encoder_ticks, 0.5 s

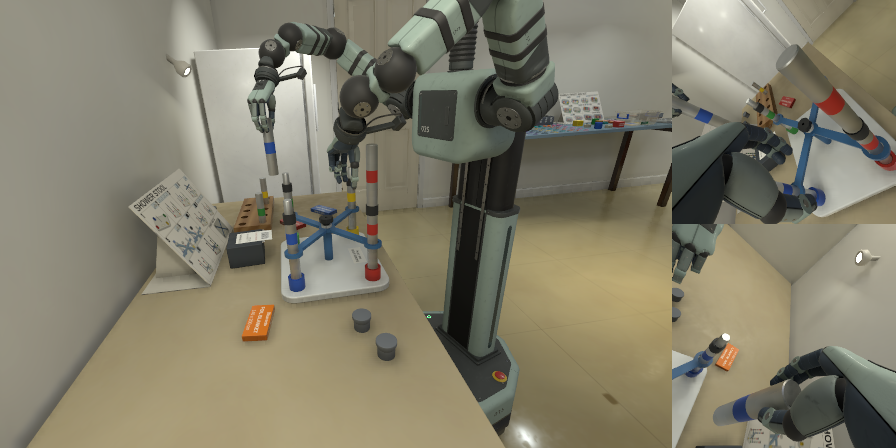R joints 140 36 50 90 41 -32 -67, 557 -159 427, -1 0 -100, 71 71 -1, 22, tips 12 22 104, 20 55 106, 5 57 105, -8 36 47. L joints 144 13 10 104 -27 -40 -74, 457 93 322, -2 1 -100, 4 100 1, 45, tips 13 -10 104, 20 -69 105, 5 -68 105, -8 -33 55. Torso joints 751. Base. Camera 779 717 521, -39 -83 -40, -90 44 -5
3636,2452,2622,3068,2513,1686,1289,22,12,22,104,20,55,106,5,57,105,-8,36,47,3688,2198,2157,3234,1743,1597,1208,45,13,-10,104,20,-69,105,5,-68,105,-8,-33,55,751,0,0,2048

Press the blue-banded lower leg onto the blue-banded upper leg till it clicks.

3559,2251,2705,2923,2478,1641,1323,7,13,31,101,19,49,104,5,53,104,-8,36,47,3688,2198,2157,3235,1743,1598,1207,45,12,-11,104,20,-69,105,5,-68,105,-8,-33,55,752,0,0,2048
